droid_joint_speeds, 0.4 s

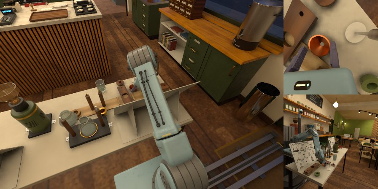R joints 0 61 -25 81 50 64 48, 695 -73 20, 25 41 -88, 82 -57 -3, 66. Torso joints 457. Base. Camera 11 154 695, 62 -26 -74, -38 -92 0

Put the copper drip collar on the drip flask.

[0.01, -0.01, 0.01, 0.02, 0.02, 0.00, -0.01, 0.37, 0.001, 0.000, 0.000, 0.000]
